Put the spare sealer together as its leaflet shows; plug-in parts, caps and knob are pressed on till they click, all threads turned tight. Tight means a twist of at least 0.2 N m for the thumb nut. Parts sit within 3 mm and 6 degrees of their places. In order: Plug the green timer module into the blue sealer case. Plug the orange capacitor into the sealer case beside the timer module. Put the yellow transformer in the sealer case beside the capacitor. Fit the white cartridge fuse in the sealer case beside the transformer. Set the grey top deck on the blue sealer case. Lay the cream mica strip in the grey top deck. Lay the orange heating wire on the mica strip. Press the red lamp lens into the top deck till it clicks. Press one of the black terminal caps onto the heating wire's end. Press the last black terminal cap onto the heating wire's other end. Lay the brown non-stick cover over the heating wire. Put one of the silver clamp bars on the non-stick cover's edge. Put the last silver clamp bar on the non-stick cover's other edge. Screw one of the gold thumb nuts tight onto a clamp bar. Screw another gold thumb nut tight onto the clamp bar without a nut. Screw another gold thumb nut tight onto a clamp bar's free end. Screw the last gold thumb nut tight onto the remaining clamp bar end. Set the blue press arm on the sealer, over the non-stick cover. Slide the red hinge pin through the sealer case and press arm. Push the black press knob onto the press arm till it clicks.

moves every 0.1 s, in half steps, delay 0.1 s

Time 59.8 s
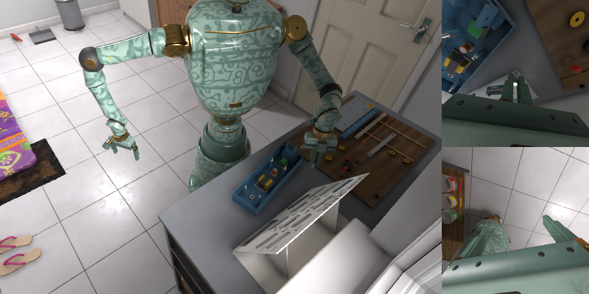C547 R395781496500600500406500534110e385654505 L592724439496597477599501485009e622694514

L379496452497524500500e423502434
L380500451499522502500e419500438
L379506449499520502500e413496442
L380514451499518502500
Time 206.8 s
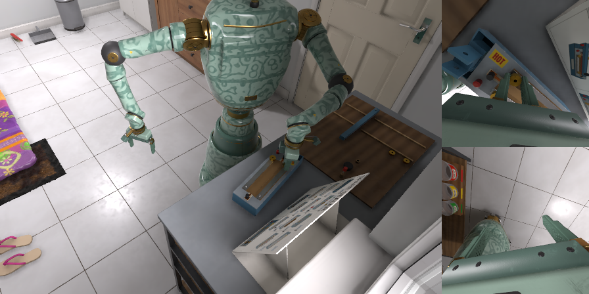C547 R413781508500600500406500533110e402654517 L574732445500600500472500404023e623670498

L502502501501614498500
L502502501500616500500
L502502501500616500500
L502502501501616498500
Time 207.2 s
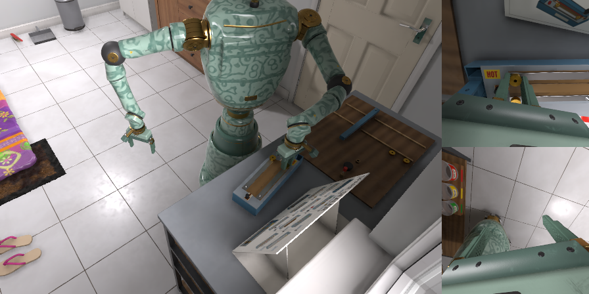C547 R413781508500600500406500533110e402654517 L574732445500600501409500458023e622672499

L502502501501616498500
L503502503500616500500
L503502503500616500500
L504502501500616497500
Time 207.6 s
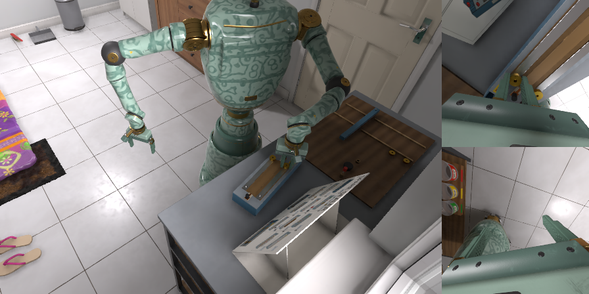C547 R413781508500600500406500533110e402654517 L574732445499600501409499542023e622674499

L504502501500616497500
L504502501498618499500e495516506
L504502501498616499500
L504502501498616499500
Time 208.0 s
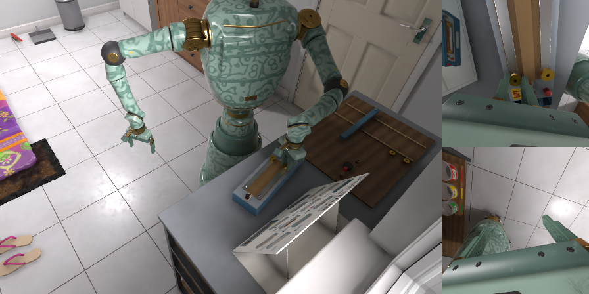C547 R412781508500600500406500533110e402654517 L574732445499600501472499596023e621677500

L504502501498616499500
L504502501498616499500
L504502501498618499500
L504502501498618499500
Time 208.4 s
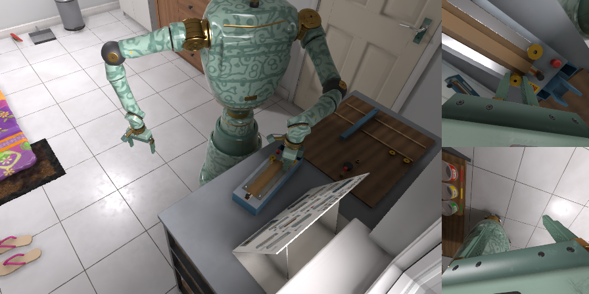C547 R413781508500600500406500533110e402654517 L574732445499600501555499584023e620678501

L506502499498616499500
L504502498498614499500
L504502498498616499500
L504502498498618499500
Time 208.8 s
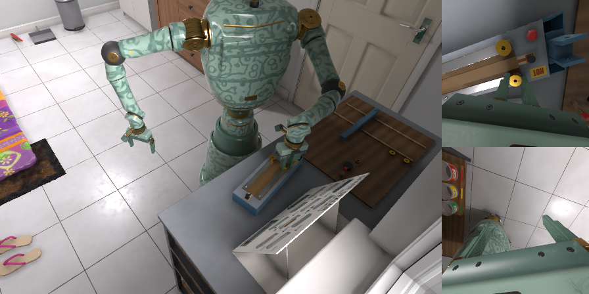C547 R413781508500600500406500533110e402654517 L574732445500600501599500513023e619679501

L504502498498616499500e495514506
L503502500498614499500
L503502500498614499500
L503502500500610500500
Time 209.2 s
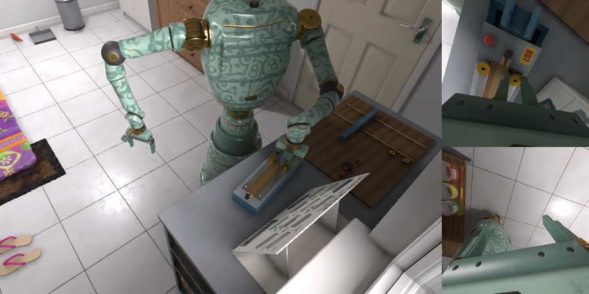C547 R413781508500600500406500533110e402654517 L574732445500600501575501433023e618681502

L503502500500584500500
L503502500500554500510
L503502500500526500509
hold
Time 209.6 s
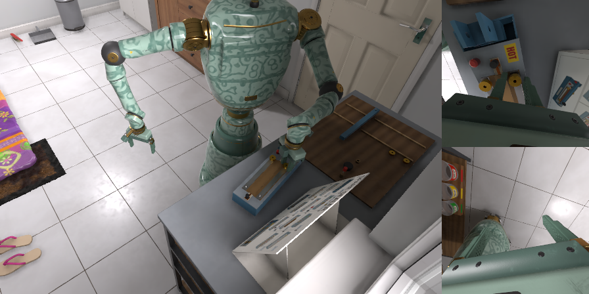C547 R413781508500600500406500533110e402654517 L575733445500600501539501408032e618682502

hold
L500500500500492500500
L500500500500450500500
L500498500500406500500
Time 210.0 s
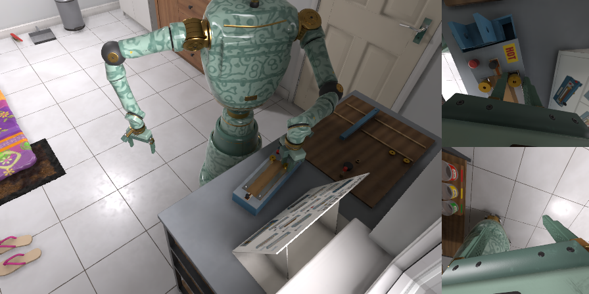C547 R413781508500600500406500533110e402654517 L574733445500600501552501414032e618681502

L502498501500384500500
L502498501500382500500
L499500502500380500500
L499500502500380500500
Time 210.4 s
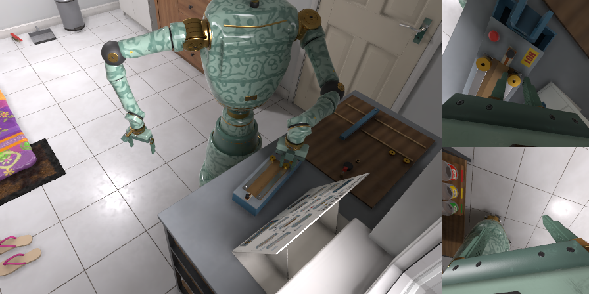C547 R413781508500600500406500533110e402654517 L575733445500600501599501486032e619680501

L500498500500382500500
L500498500500382500500
L500500500500382500500e500498497
L500500500500380500500
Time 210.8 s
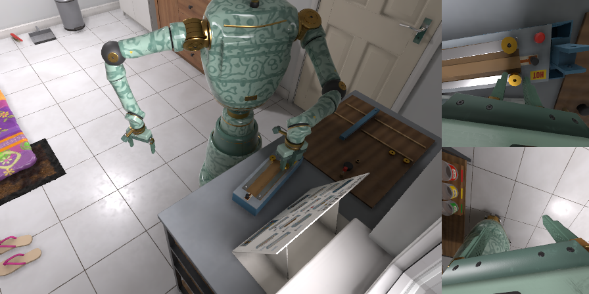C547 R413781508500600500406500533110e402654517 L575733445500600501574500568032e620679501

L499500502500380500500
L500498503500380500500
L500498503500380500500
L500498500502382501500
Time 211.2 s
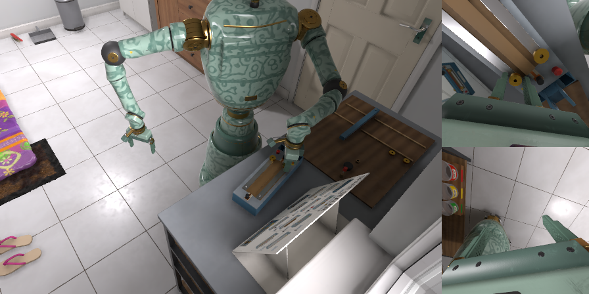C547 R413781508500600500406500533110e402654517 L574733445500600500493500600032e621677500

L500500500502380501500
L502500501500382500500
L502500501500382500500
L500498500500382500500
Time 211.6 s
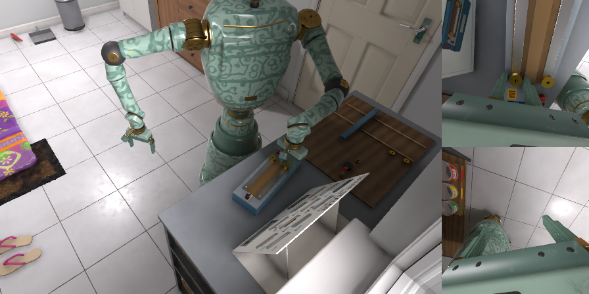C547 R413781508500600500406500533110e402654517 L575733445500600501418500557032e622675500

L500498500500382500500
L500498500500382500500
L500500500502380501500e500498500
L500500500499380502500
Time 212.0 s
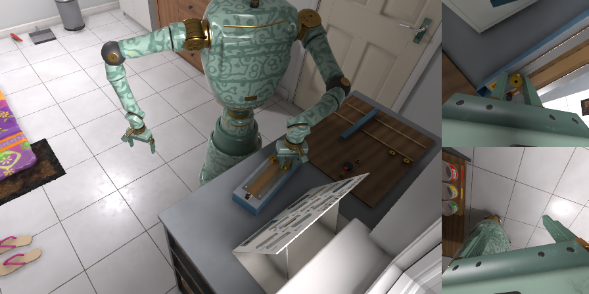C547 R413781508500600500406500533110e402654517 L575733445500600501404501472032e622673499

L500500503500382500500
L502498501500388500500
L499498502500414500500
L497496500500448500468
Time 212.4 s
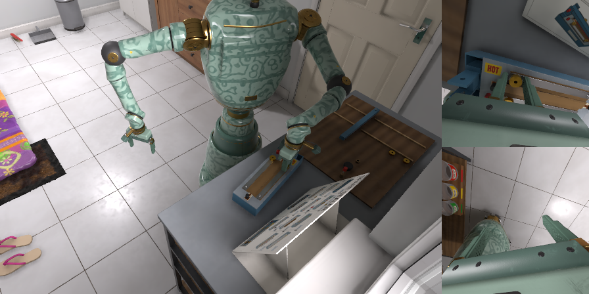C547 R413781508500600500406500533110e402654517 L575733445500600501452501412032e622671498

L500496500500476500500
hold
hold
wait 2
L500498500499550502500
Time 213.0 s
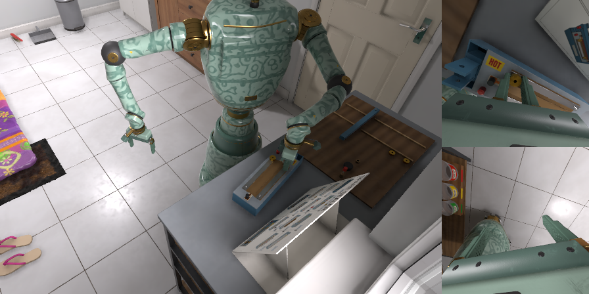C547 R413781508500600500406500533110e402654517 L574733445500600501462501408023e622671498

L500498500499600502500
L502498501500616500500
L502498501500618500500
L502498501500620500500
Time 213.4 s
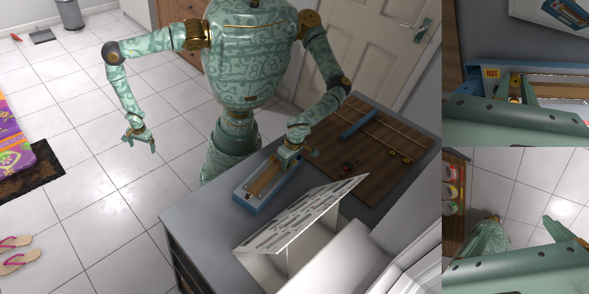C547 R413781508500600500406500533110e402654517 L574733445500600501412501453023e622673499

L502498501500620500500
L502498501500620500500
L502498501500618500500
L502498501500618500500
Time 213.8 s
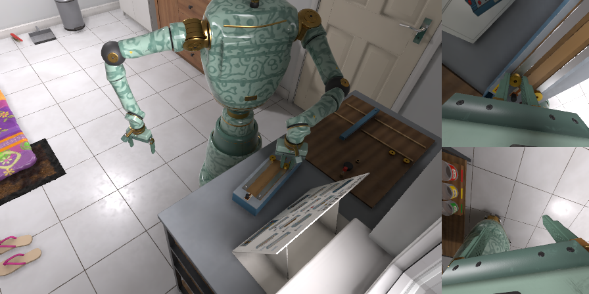C547 R413781508500600500406500533110e402654517 L574733445500600501408500540023e621675499

L504498501500620500500
L504498501500618500500
L504498501500620500500
L504498501500620500500
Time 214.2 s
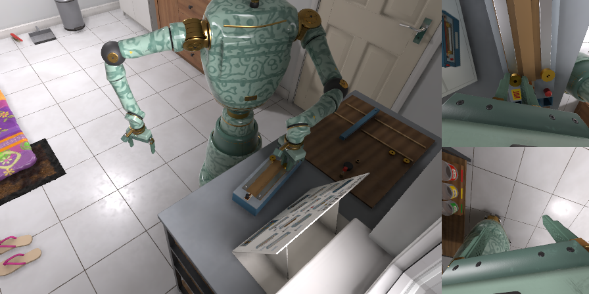C547 R412781508500600500406500533110e402654517 L574733445500600501473499596023e621677500

L504498501498620499500
L503498500498618499500e493514505
L504498498498618499500
L504498498498618499500
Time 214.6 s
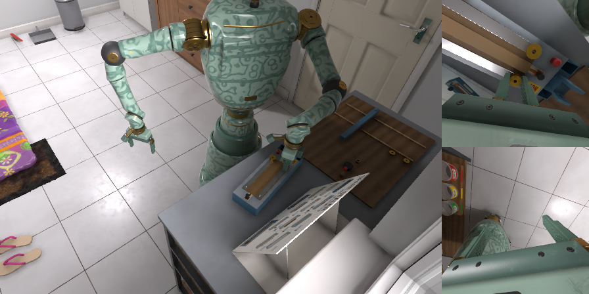C547 R413781508500600500406500533110e402654517 L574733445500600501559499581023e619679501

L504498498498618499500
L504498498498620499500
L504498498500620500500
L504498498500620500500
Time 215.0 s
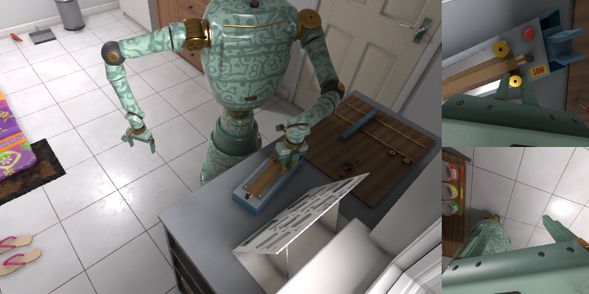C547 R413781508500600500406500533110e402654517 L574733445500600501600500505023e619680501

L504498498499618502500
L503498500499620502500
L501498498500614500500
L501498498498584499500
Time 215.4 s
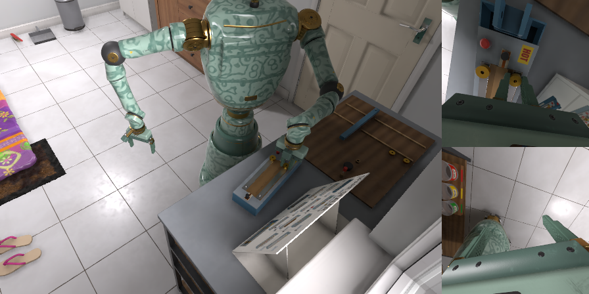C547 R413781508500600500406500533110e402654517 L574733445500600501567501426023e618681502

L501498498500552500510
L501498498500524500509
hold
hold
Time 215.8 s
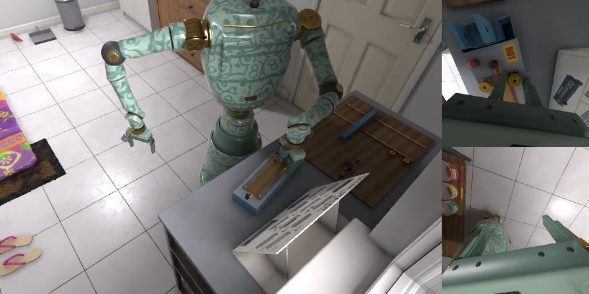C547 R413781508500600500406500533110e402654517 L574733445500600501538501408032e618681502

L500500503500492500500
L502500501500450500500
L500500500500406500500
L500498500498384499500
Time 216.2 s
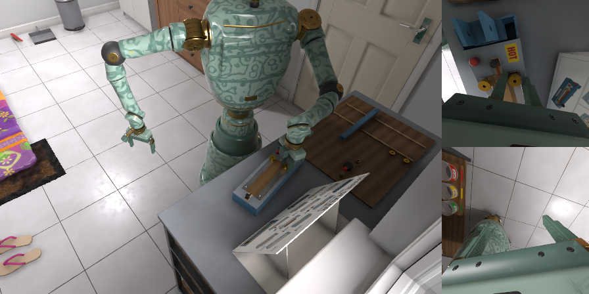C547 R413781508500600500406500533110e402654517 L574733445500600501560501420032e618681502

L502500501498382499500e502500501
L502500501499380502500
L499500502499382502500
L499498502500380500500
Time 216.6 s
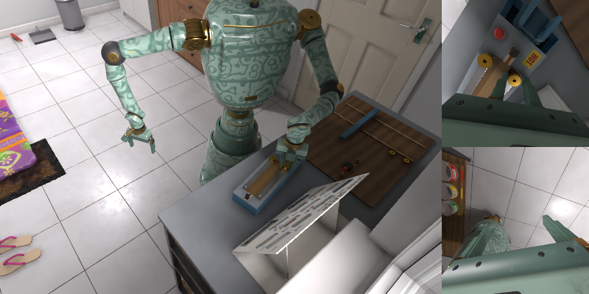C547 R413781508500600500406500533110e402654517 L575733445500600501600500496032e619680502

L500498500500382500500
L500500500500380500500
L500500500502382501500
L500498500500382500500
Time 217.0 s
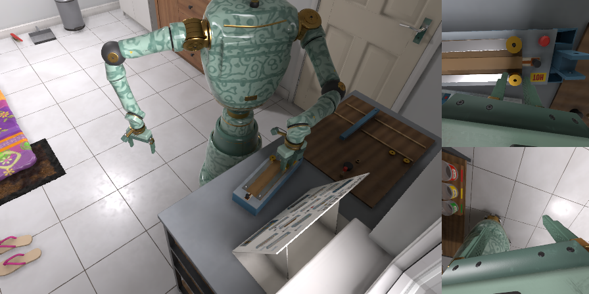C547 R413781508500600500406500533110e402654517 L574733445500600501565499576032e620679501

L500498503500382500500
L499498502500380500500
L500498500500382500500
L500500500500382500500
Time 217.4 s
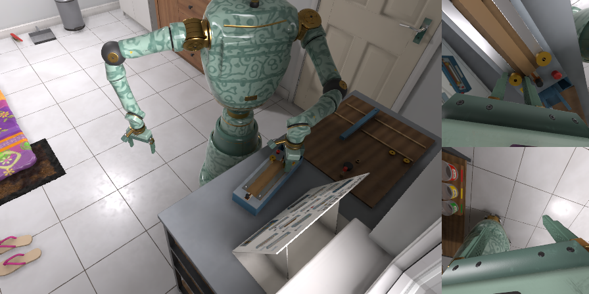C547 R413781508500600500406500533110e402654517 L574733445500600501483499599032e621677500

L502500501500380500500
L502500501502382501500
L500498500499382502500
L500498500500380500500e503498500
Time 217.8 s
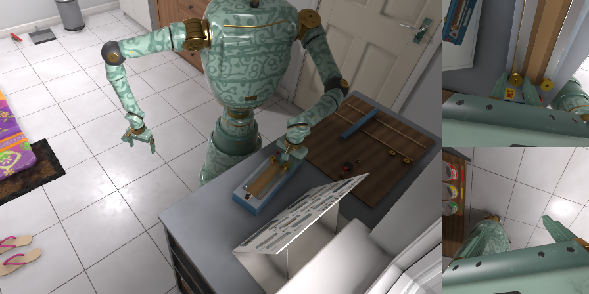C547 R413781508500600500406500533110e402654517 L575733445500600501413500549032e621675499

L500498503500380500500
L499500502500382500500
L500500500500380500500
L500498500499380502500
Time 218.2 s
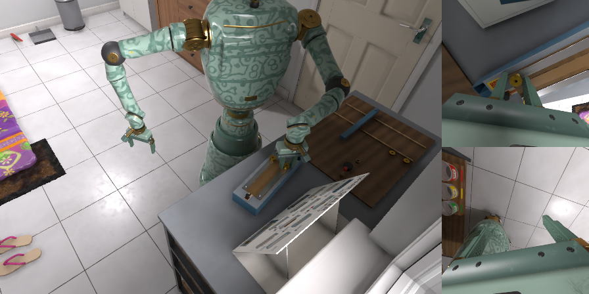C547 R413781508500600500406500533110e402654517 L574733445501600501408501462032e622673499

L500498500499388502500
L500500503500414500500
L499500502500448500468
L500498500500476500500
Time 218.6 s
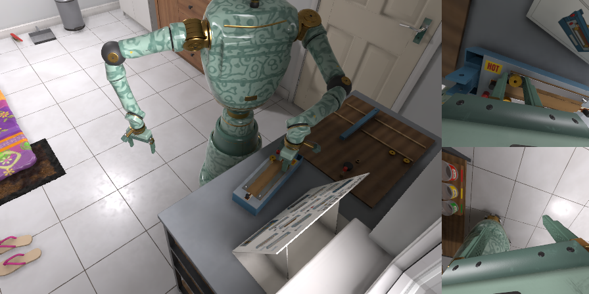C547 R413781508500600500406500533110e402654517 L574733445500600501456501410032e622671498

hold
hold
hold
hold
L500498500500550500500
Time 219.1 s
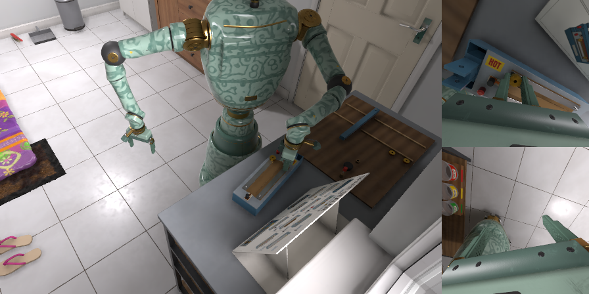C547 R413781508500600500406500533110e402654517 L574733445500600501462501408023e622671498

L500498500500600500500
L502498501500616500500
L502498501500618500500
L502498501500620500500
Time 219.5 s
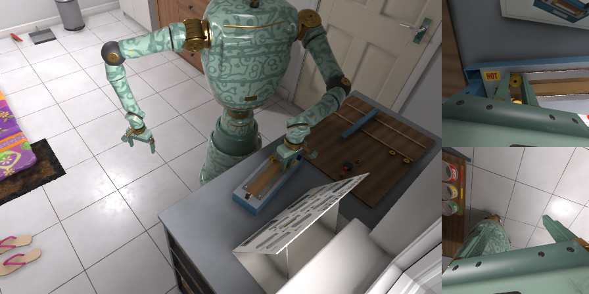C547 R413781508500600500406500533110e402654517 L574733445500600501407500464023e622673499

L502498501500620500500
L502498501500620500500
L502498501500620500500
L502498501500618500500
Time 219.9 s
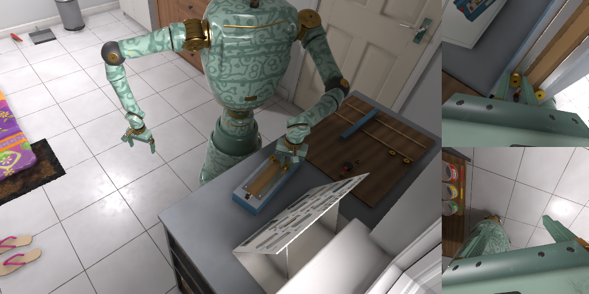C547 R413781508500600500406500533110e402654517 L574733445500600501413499550023e621675499

L503498500500620500500
L503498500500620500500
L504498501500618500500e493514505
L504498501498618499500
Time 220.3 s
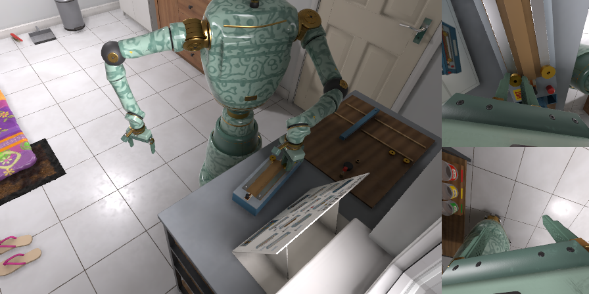C547 R413781508500600500406500533110e402654517 L574733445499600501485499599023e620678500

L503498500498618499500
L503498500498618499500
L503498500498620499500
L503498500498618499500
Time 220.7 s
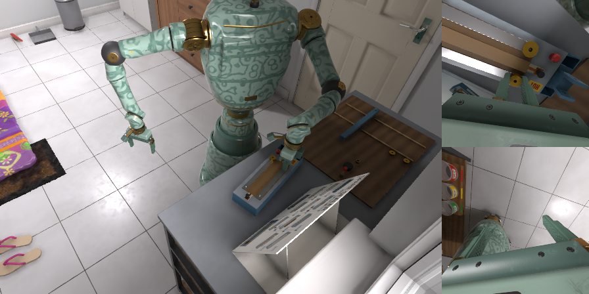C547 R413781508500600500406500533110e402654517 L574733445500600501567499574023e619679501

L504498498498618499500
L504498498498620499500
L504498498498620499500
L504498498497620500500
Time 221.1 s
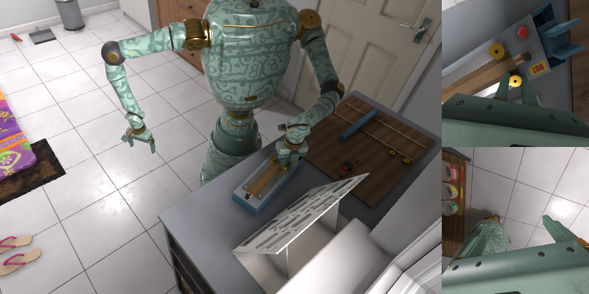C547 R413781508500600500406500533110e402654517 L574733445500600502600500494023e619680501

L503498500499620502500
L503498500500620500500
L503498500500612500500
L503498500500584500500
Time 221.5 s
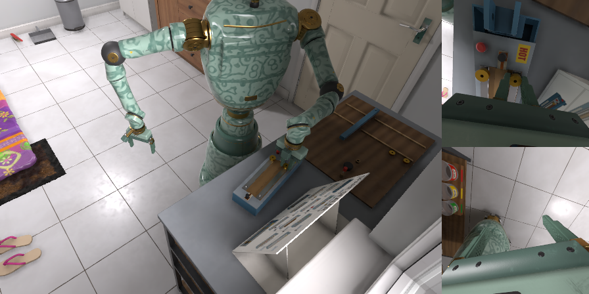C547 R413781508500600500406500533110e402654517 L574733445500600501559501419023e618681502

L503498500500552500510
L503498500500524500509
L500500500500506500500
L500500500
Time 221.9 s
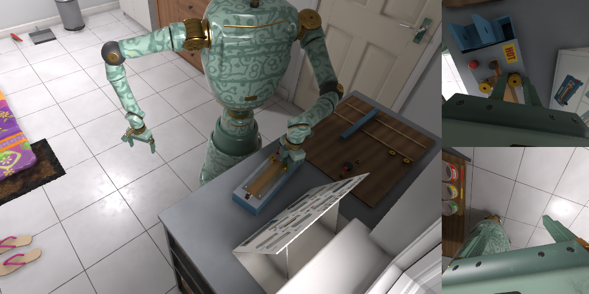C547 R413781508500600500406500533110e402654517 L575733445500600501538501408032e618681502

L499500502500492500500
L500498500500454500500
L500498500500414500500e500502500
L502500501500392500500
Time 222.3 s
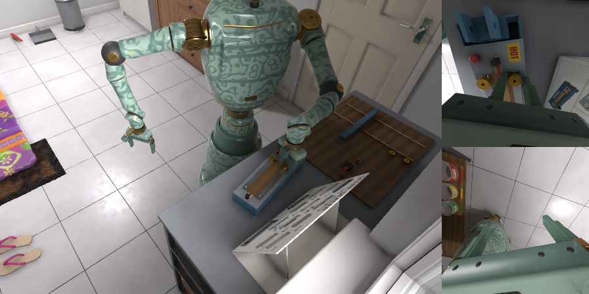C547 R413781508500600500406500533110e402654517 L575733445500600501566501425032e618681502

L499500502500388500500
L500498500500390500500
L500498500500388500500
L502500501500390500500
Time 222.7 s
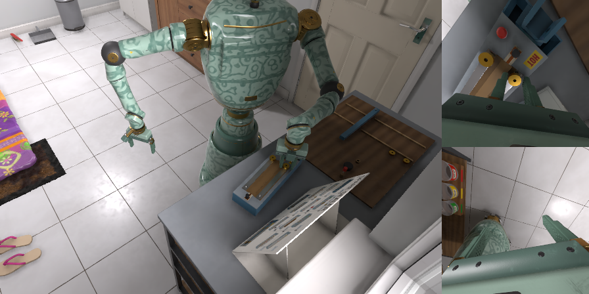C547 R413781508500600500406500533110e402654517 L574733445500600501600500499032e619680501

L502500501500390500500
L499500502500390500500
L499498502500390500500
L500498500500390500500
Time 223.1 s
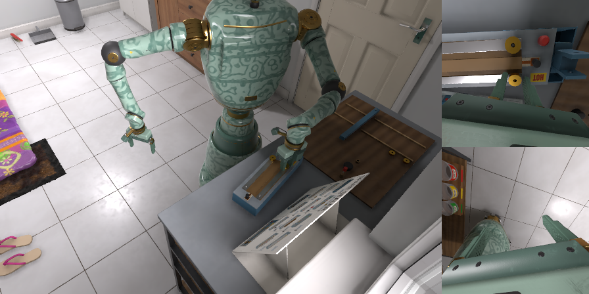C547 R413781508500600500406500533110e402654517 L574733445500600501568500573032e620679501

L500498500500390500500
L499500502500390500500e498498499
L499500502500390500500
L500500500500390500500
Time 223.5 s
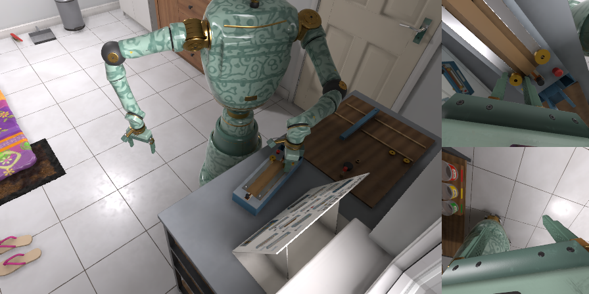C547 R413781508500600500406500533110e402654517 L574733445500600501493499600032e620678501

L502498501500388500500
L502498501502388501500
L500498500502390501500
L500500500500388500500
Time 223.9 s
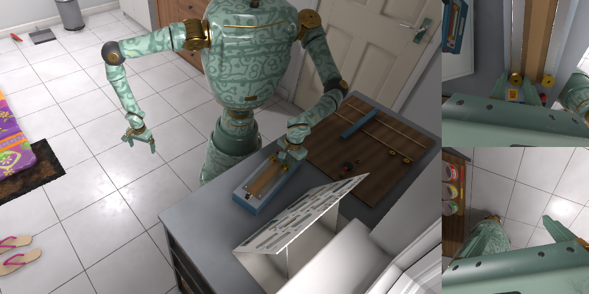C547 R413781508500600500406500533110e402654517 L574733445500600501421499561032e621676500

L499500502500390500500
L502498501500390500500
L502498501500396500500
L500498500500420500500
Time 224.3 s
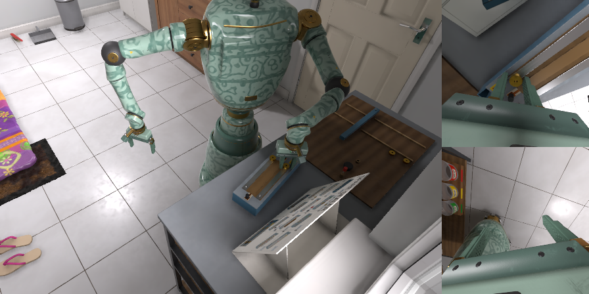C547 R413781508500600500406500533110e402654517 L575733445500600501401501485032e622674499

L500500500500450500468
L500500500499476502500
hold
hold
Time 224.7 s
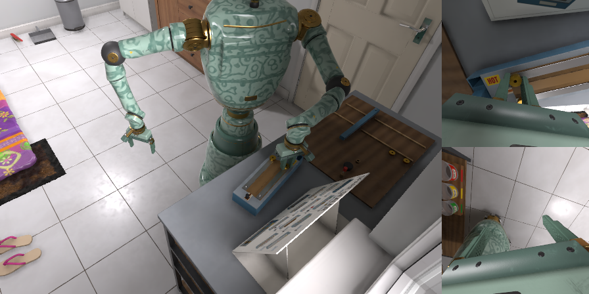C547 R413781508500600500406500533110e402654517 L574733445500600501408500462023e622673499

L502500501500500500500
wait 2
L502500501500546500500
L502500501500594500500
L502500501500612500500
L502498501500612500500e493514505
